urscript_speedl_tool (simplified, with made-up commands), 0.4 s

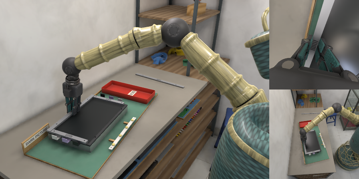R -294 672 1084, -7 100 3, 91 8 -40, 19. Camera 741, 1 46 89, 100 -1 0

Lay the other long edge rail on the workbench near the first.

speedl(in_tool([0.000, 0.003, -0.005, 0.16, -0.02, 0.01]), a=5)
rq_move(255)
